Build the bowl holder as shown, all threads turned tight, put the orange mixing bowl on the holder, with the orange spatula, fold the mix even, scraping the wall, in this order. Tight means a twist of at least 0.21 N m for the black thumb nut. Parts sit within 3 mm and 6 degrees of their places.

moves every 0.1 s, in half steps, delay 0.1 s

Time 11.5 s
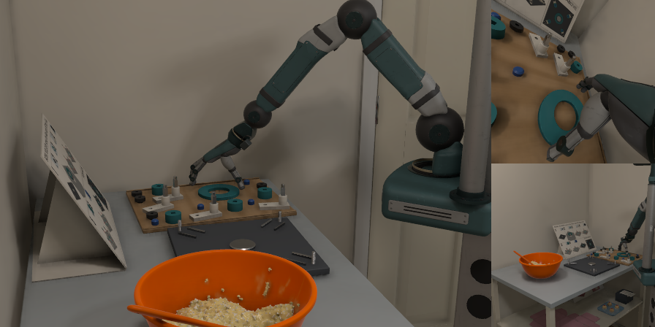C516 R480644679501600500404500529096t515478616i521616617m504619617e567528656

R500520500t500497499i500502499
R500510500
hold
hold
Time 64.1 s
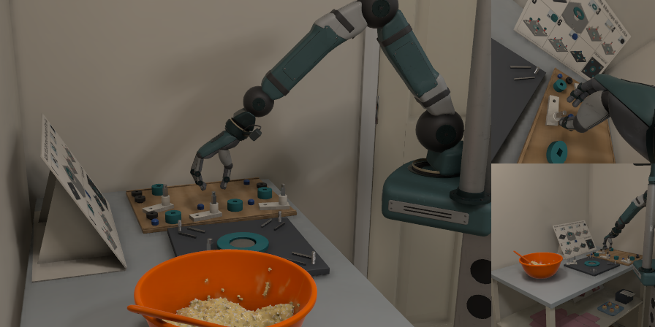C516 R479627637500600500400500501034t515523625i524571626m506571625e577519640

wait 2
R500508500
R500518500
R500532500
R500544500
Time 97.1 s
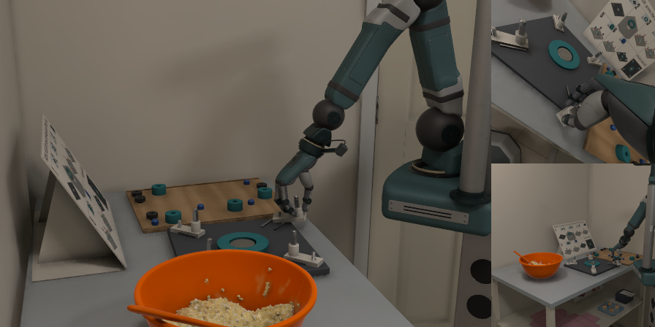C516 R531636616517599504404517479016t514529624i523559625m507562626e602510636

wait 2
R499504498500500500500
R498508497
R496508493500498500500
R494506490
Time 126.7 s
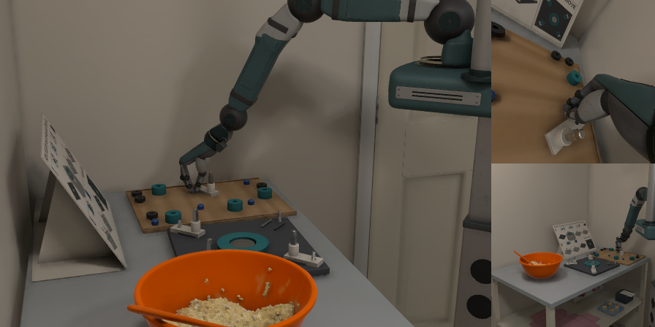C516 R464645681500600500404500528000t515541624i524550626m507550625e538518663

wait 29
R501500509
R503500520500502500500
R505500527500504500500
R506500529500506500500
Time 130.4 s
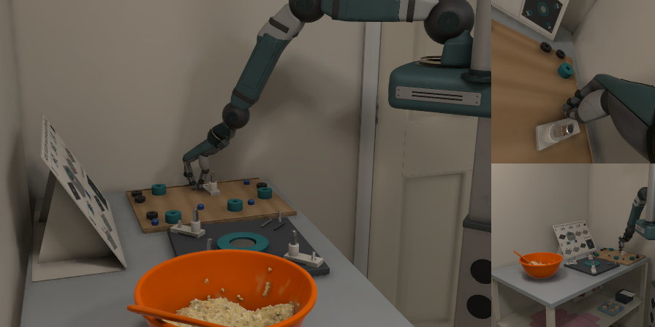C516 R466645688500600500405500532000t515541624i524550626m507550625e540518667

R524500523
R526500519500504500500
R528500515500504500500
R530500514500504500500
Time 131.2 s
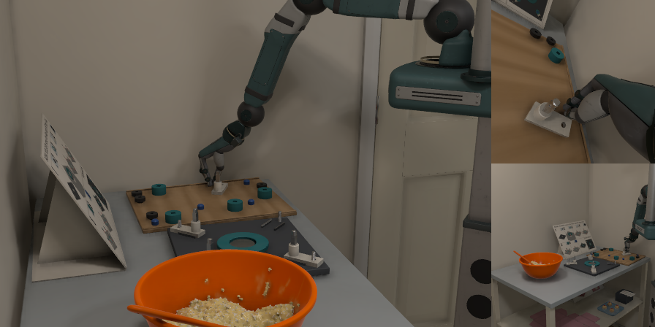C516 R477644695500600500408500539000t515541624i524550626m507550625e542513672

R534500498500502500500
R533500496
R531500493
R530502491
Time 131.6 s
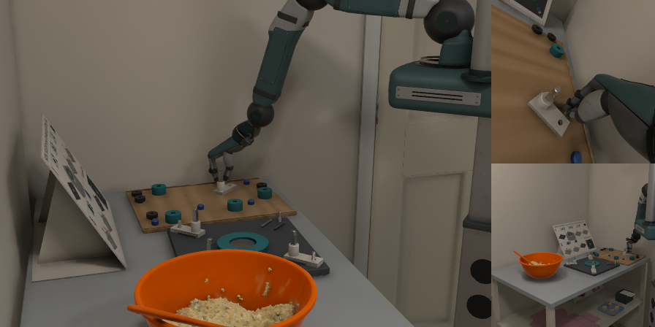C516 R483644695500600500408500540000t515541624i524550626m507550625e543510673

R529500489
R528500487
R525500487
R520500487
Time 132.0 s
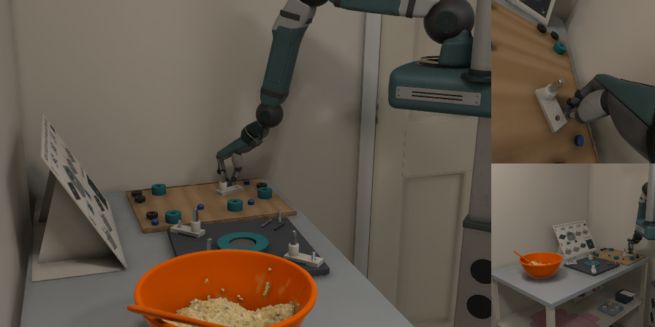C516 R490644692500600500408500540000t515541624i524550626m507550625e543508673

R512500493
hold
hold
hold
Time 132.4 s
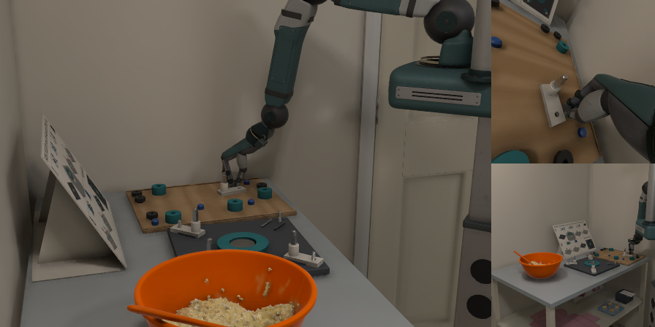C516 R492644691500600500408500540000t515541624i524550626m507550625e544507673

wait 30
R499488503
R497474507
R496456505
R497444499i500500499
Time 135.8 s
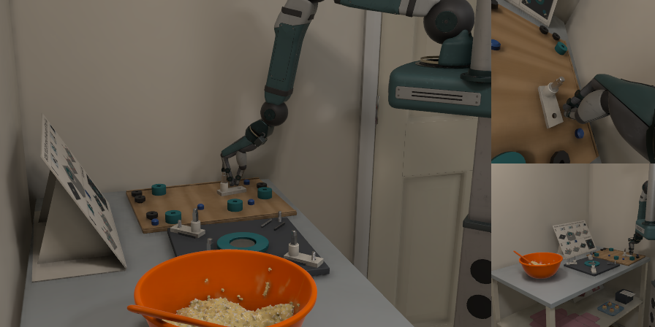C516 R492642691500600500408500540000t515541624i524550626m507550625e544505673

R496436493t500502499i500503500m500500499
R492440484500496500500t500498500i500504500m500504500
R478460462499492498500t500486500i501512500m500512500
R468480442499486498500t500494501i500506500m500508501
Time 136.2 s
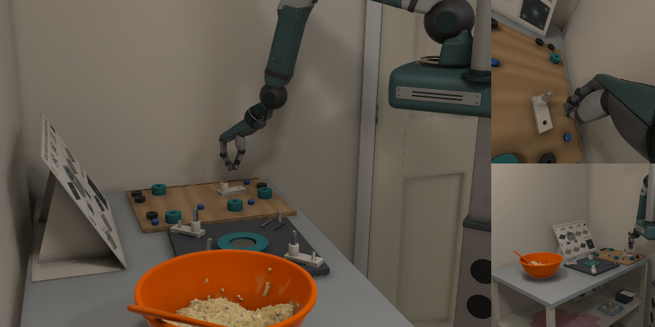C516 R491630690500600500408499539000t515541624i524552625m507551625e547494670

R469494444500488500500t500485500i500516500m500517500
R477498460500492500500t500489500i499513500
R489500479500496500500m500510500
hold
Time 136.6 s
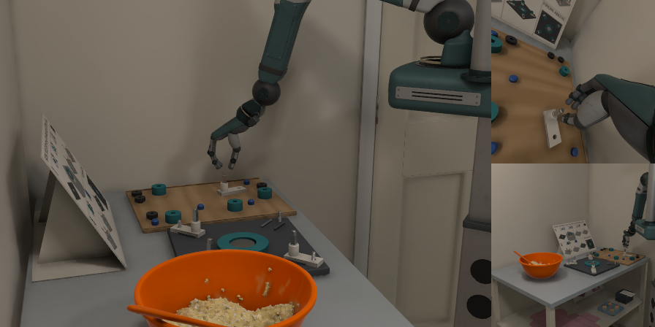C516 R485627680500600500405500532025t515527624i524567625m507567625e545493664

hold
hold
hold
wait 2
R500508500
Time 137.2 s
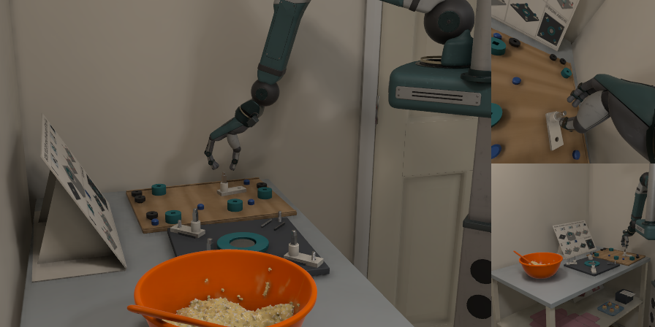C516 R485627679500600500405500531034t515522624i523571625m507571625e545493664

R500518500
R500532500
R498544501
R501548502
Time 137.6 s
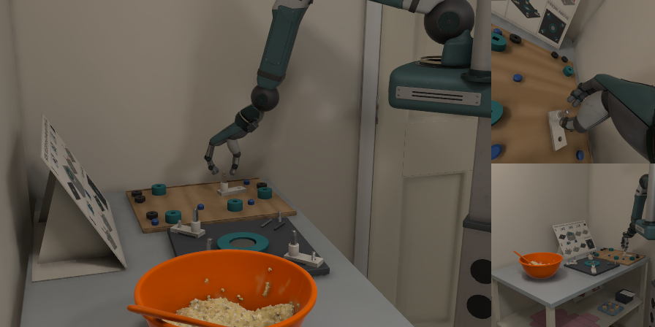C516 R485632679500600500405500531034t515522624i523571625m507571625e544496664

R501544502
R500532500
R500522500
R500510500
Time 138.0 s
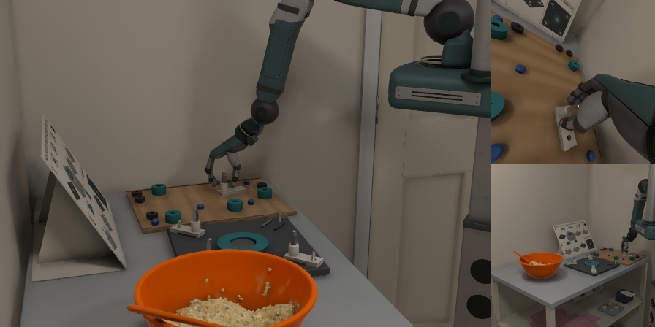C516 R485640679500600500405500531034t515522624i523571625m507571625e542504665

hold
hold
Rt500505500i500495500m500495500
hold
Rt500505500i500495500m500495500
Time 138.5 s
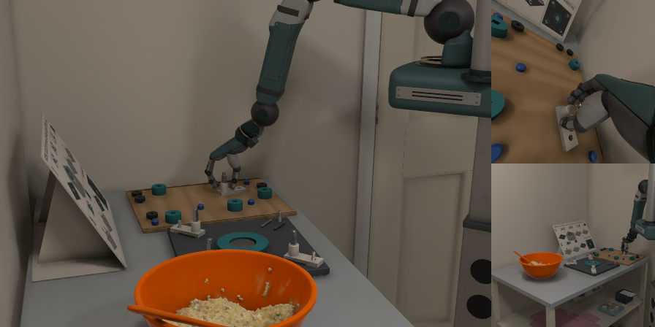C516 R485641679500600500405500531030t515524624i523569625m507569626e541505665

Rt500504500i500495500m500495500
Rt500504500i500495500m500495500
Rt500504500i500495500m500494500
Rt500504500i500495500m500494500
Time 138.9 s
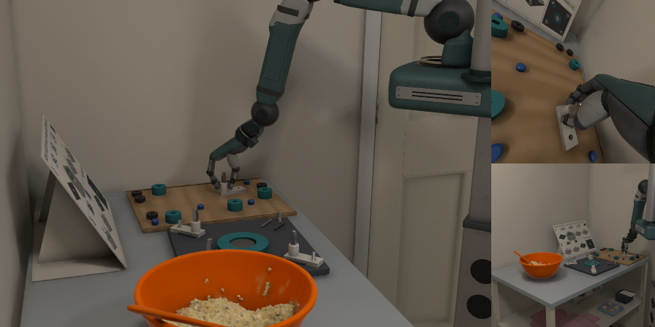C516 R485641679500600500405500531019t515529624i524563625m507563626e541505665

Rt500499500i500495500m500499500
Rt500503499i500499500m500498499
Rt500507498i500499499m499497498
Rt501509498
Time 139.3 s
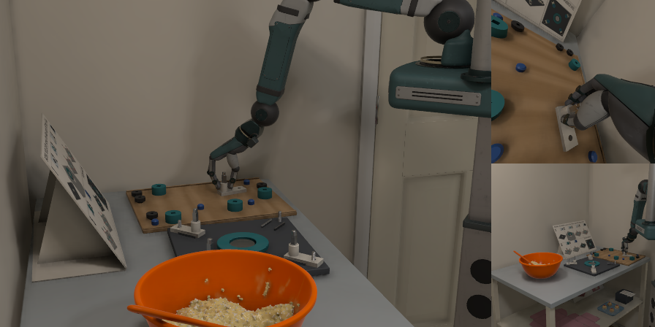C516 R485641679500600500405500531017t515529624i524561626m507561626e541505665

Rt501507499
R500500500i499497499
Rt500506499m500496499
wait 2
R500490500
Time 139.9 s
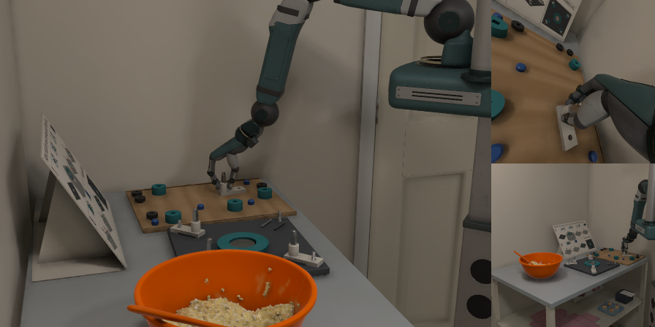C516 R485641679500600500405500531016t515530625i524561625m506561626e541505665

R502478499
R501458497
R502444492500498500500
R510442478500496500500
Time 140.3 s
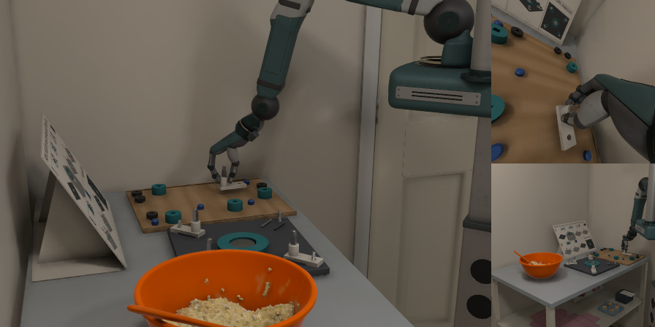C516 R485635679500600500405500531016t515530625i523561625m506561626e542501664

R518452461500492500500
R526470436500488500500
R533488418500486500500t500507498
R539496407499482498500
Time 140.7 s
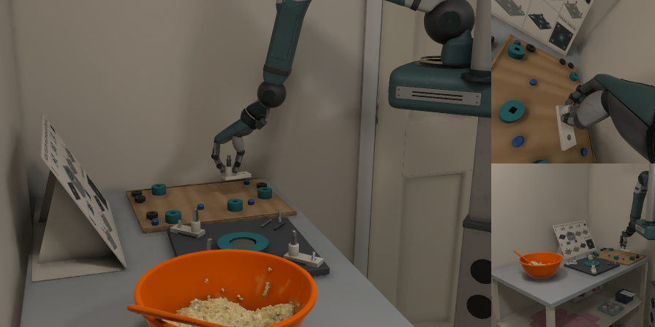C516 R489627669500600500403500524016t515530625i523561625m506561626e545491660

R540500402499480498500t500508498i500496499m500496498
R539500400500480500500
R539500400500480500500
R541500399500478500500t500508498
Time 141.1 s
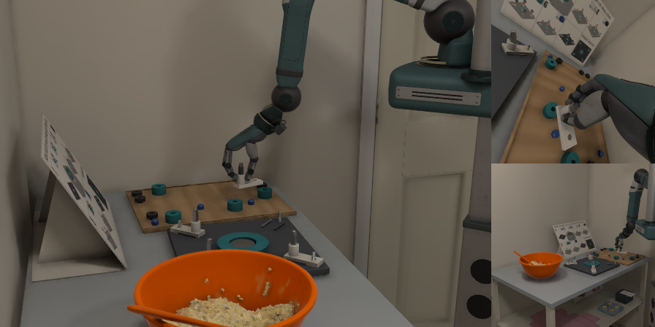C516 R498626649500600500401500510015t515530624i524561625m506561626e545488649

R541500399500476500500
R541500399499476498500
R541500399499476498500
R542500398499476498500
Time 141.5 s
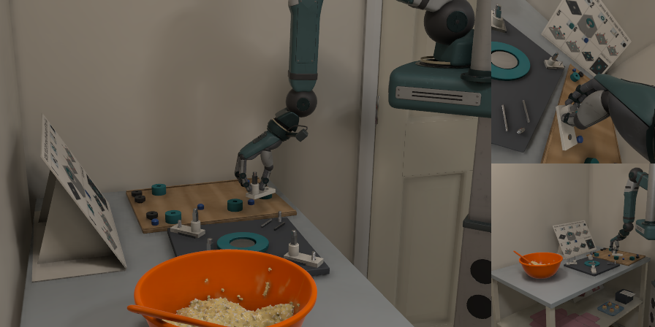C516 R506626629500600500400500493015t515530624i524561625m506561626e545486637

R541502404498476501500
R528514428498482501500
R516526457500490500500
R506520480499496498500
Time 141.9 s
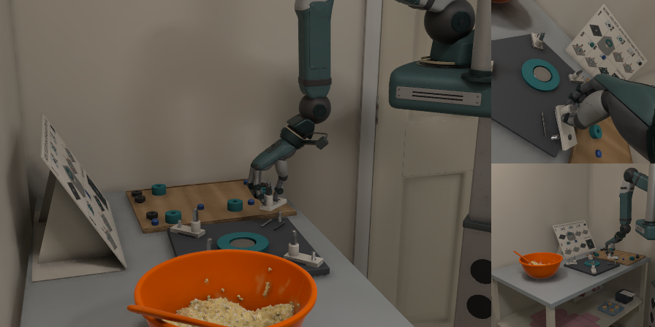C516 R513628613500600500402500479015t515530624i524561625m506561626e546487624

hold
hold
hold
R500500500
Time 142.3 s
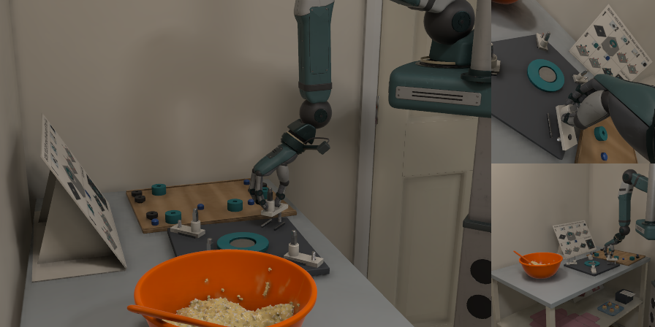C516 R514630611500600500403500478015t515530624i524561625m506561626e545489622

hold
hold
hold
R499508503t500507498i499497499
R500516504t500506498m500497499
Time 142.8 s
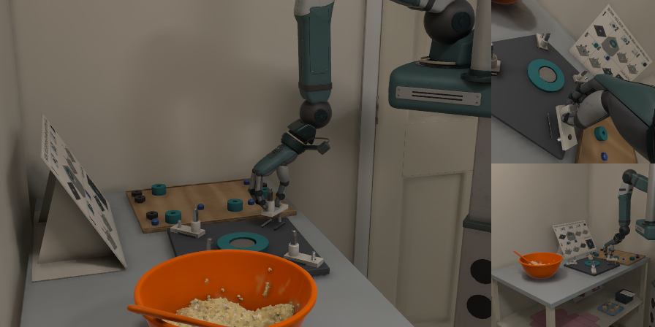C516 R514631611500600500403500478015t515530624i524561625m506561626e545490622

R502520503
R503520501t500505499i499498500
R502518499
R503516498
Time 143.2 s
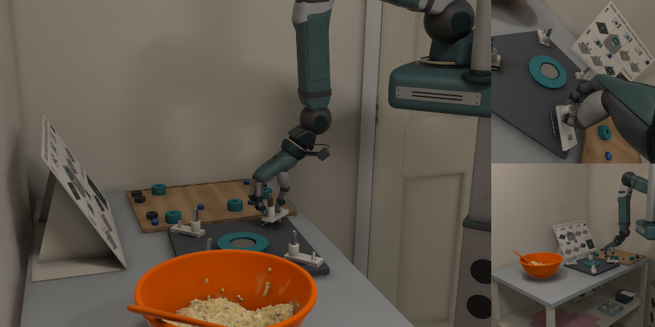C516 R514634611500600500403500478016t515530624i524561625m506561626e543493622

Rt500505499i500498499
hold
R500500500
hold
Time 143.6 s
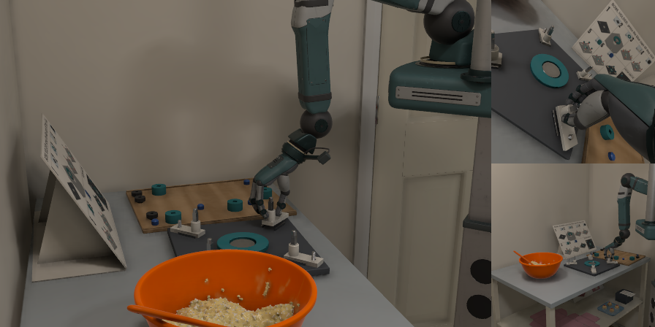C516 R514636611500600500403500478016t515530625i524561625m506561626e543495622

hold
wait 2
R500506500
R500512500
R500514500
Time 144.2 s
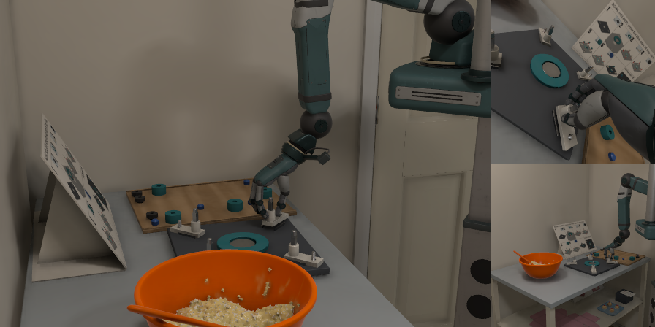C516 R514637611500600500403500478016t515530625i524561625m506561626e542496622

R500510500
R500506500501498502500
Rt500504499i500499500m500498499
R500500500500500500500t500501500m500499500
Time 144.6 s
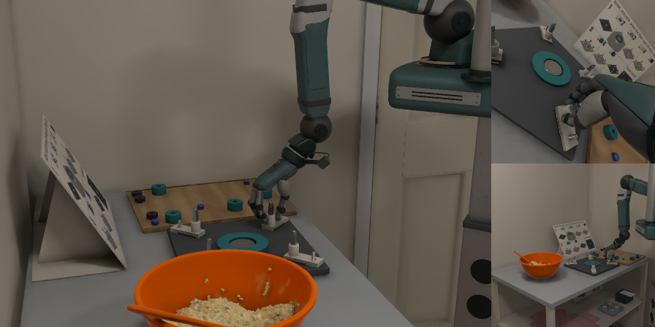C516 R514639611500600500403500477016t515530625i524561625m506561626e542498621

Rt500499500i500501500m500501500
Rt500497500i500503500m500503500
Rt500497500i500504500m500504500
Ri500503500m500503500
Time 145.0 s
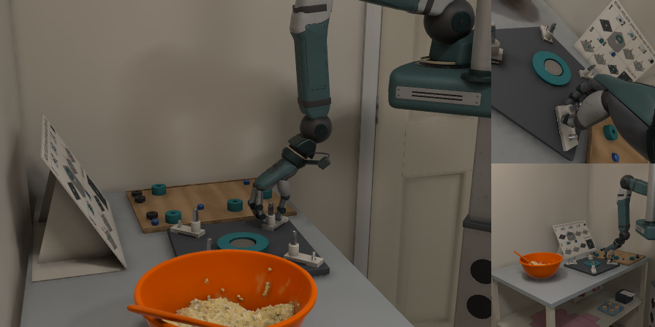C516 R514639611500600500403500477020t515528625i524563625m506563626e542498621

Rt501500500m500503500
Rt500501500i500501500
Rt500496500i500505500m500506500
Rt500495500i500506500
hold
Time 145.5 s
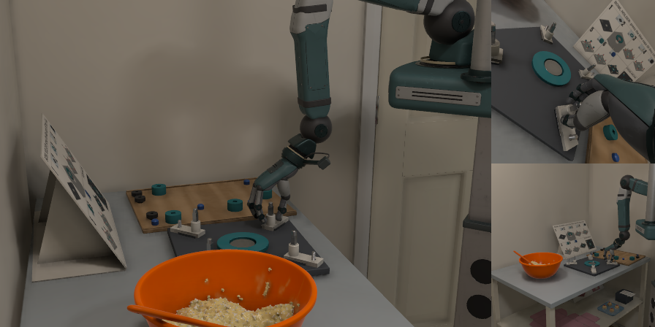C516 R514639611500600500403500477025t515527625i524566625m506567626e542498621

hold
Ri500501500
hold
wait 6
R497488502
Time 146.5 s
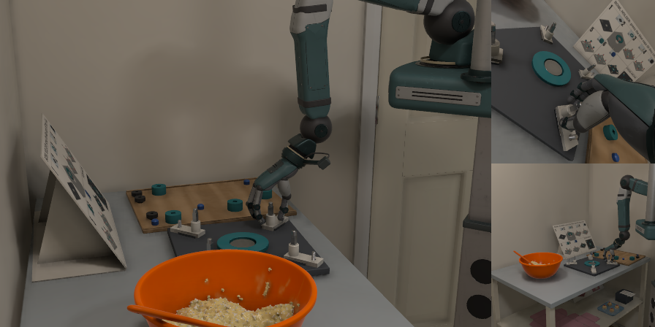C516 R514639611500600500403500477034t515522625i524571625m506571626e542498621

R494476506500502500500
R487454510500504500500
R482438513500504500500
R479426515500504500500
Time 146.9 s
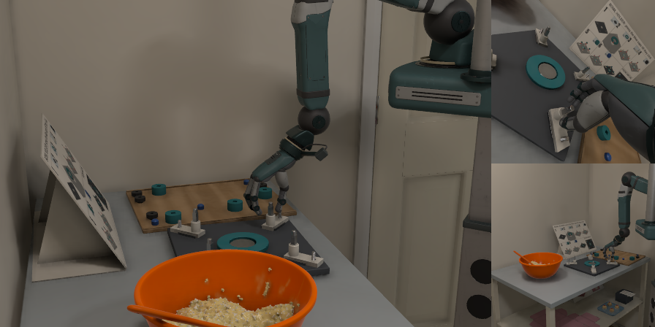C516 R512632612500600500402500479034t515522625i524571625m506571626e543493623

R477422517500506500500
R476420518
R477420519500504500500
R478420518500504500500
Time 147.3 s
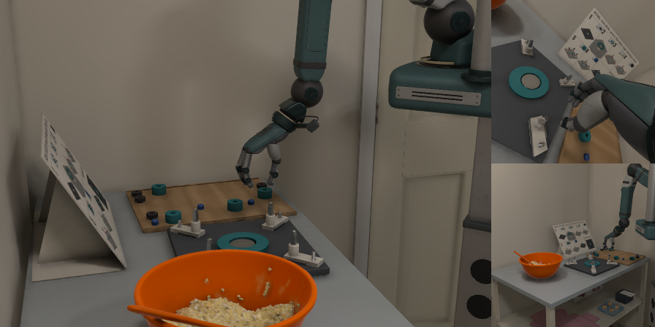C516 R507614616500600500402500483034t515522625i524571625m506571626e553475628

R477420517500506500500
R477420517
R476420518500504500500
R476420518500504500500
